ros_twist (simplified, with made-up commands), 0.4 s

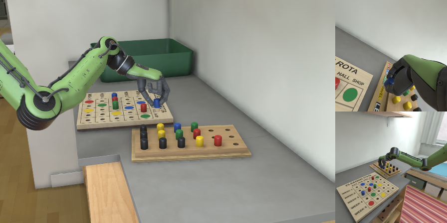R 521 -448 904, 15 -18 -97, 64 -73 23, 15, tips 15 31 124, 24 61 125, 7 60 125, -10 42 56. Base. Camera -363 -1194 1299, 73 58 -35, 62 -79 -1

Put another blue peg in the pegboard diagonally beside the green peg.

twist: {linear: {x: -0.051, y: 0.225, z: 0.001}, angular: {x: -0.01, y: -0.01, z: 0.62}}
gripper: {position: 0.000}
thumb: {thumb_x: 0.000, thumb_y: 0.000, thumb_z: 0.000}
index: {index_x: 0.000, index_y: 0.000, index_z: 0.000}
middle: {middle_x: 0.000, middle_y: 0.000, middle_z: 0.000}
ring: {ring_x: 0.000, ring_y: 0.000, ring_z: 0.000}
cmd_vel: {linear: {x: 0.000, y: 0.000}, angular: {z: 0.000}}
